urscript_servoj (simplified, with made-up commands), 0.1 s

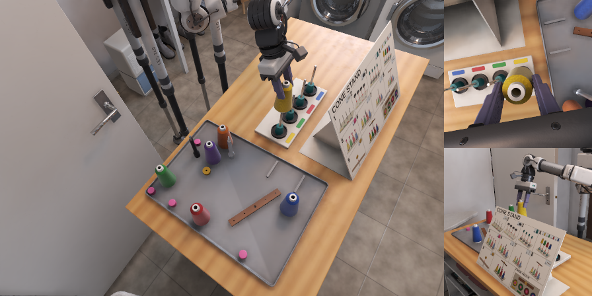R joints -62 102 69 123 88 98 -80, 681 14 243, 33 11 -94, 31 -95 0, 41. Torso joints 687. Base. Camera 1020 -397 820, -45 23 -86, 60 79 -11
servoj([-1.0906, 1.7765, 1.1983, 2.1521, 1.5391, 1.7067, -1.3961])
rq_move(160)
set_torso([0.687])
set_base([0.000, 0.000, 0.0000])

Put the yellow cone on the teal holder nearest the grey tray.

servoj([-1.0948, 1.7581, 1.2318, 2.1741, 1.5699, 1.6868, -1.4075])
rq_move(183)
